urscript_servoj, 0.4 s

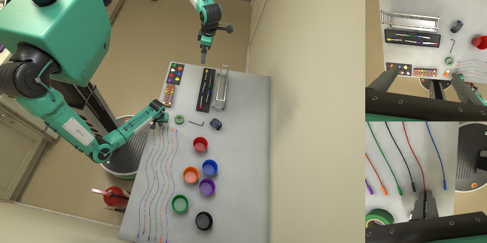R joints 19 11 -71 84 22 -80 -35, 361 17 13, -1 0 -100, -98 -19 1, 3. L joints 76 54 -78 109 82 -93 54, 555 274 428, 0 0 -100, 0 -100 0, 110. Torso joints 918. Camera 656 -499 1182, -13 44 -89, 96 28 0
servoj([0.3251, 0.1981, -1.2318, 1.4582, 0.3819, -1.3943, -0.6182]) # right
rq_move(247) # right
servoj([1.3310, 0.9353, -1.3683, 1.8973, 1.4338, -1.6179, 0.9431]) # left
rq_move(0) # left
set_torso([0.918])

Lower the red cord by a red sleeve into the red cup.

servoj([0.3315, 0.2108, -1.2249, 1.5250, 0.3895, -1.4504, -0.6051]) # right
rq_move(254) # right
